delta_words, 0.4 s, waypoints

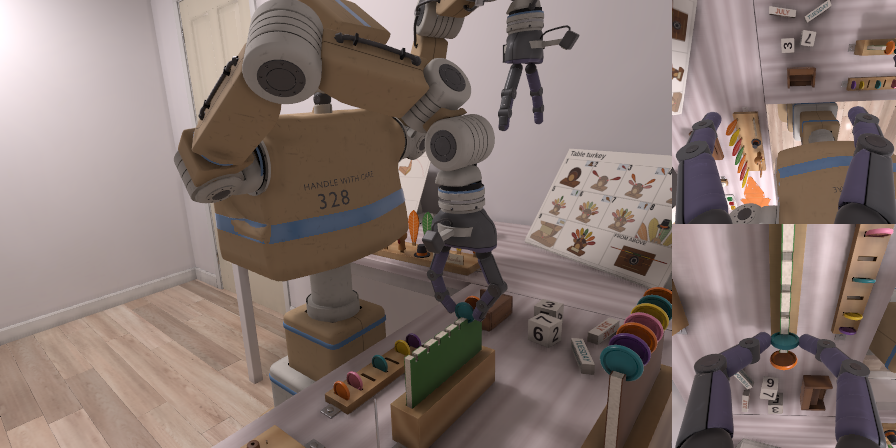R 163 285 577, 3 100 3, -69 0 72, 27, tips 0 -21 146, 0 22 146. L 338 40 819, 0 100 0, -71 0 -70, 126, tips 0 75 146, 0 -74 147. Base. Camera 424, -2 25 97, 100 8 0

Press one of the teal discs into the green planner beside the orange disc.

R right 1 up 1 tipaway 0 open 7t500495500i500504500 L right 1 B501500500
